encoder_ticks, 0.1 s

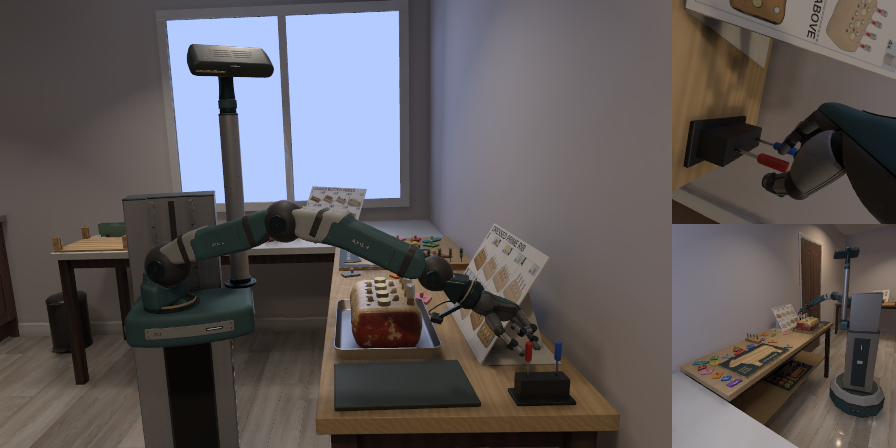R joints -63 64 50 6 -65, 468 745 115, 74 26 -62, -33 94 0, 17, tips 15 24 125, 15 70 126, 6 44 74. Torso joints 605. Base. Camera 1293 188 559, -96 19 -19, 20 98 -3
1332,2774,2618,2115,1311,17,15,24,125,15,70,126,6,44,74,605,0,0,2048

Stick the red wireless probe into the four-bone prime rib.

1332,2774,2617,2115,1311,10,15,30,125,15,65,126,6,44,74,605,0,0,2048
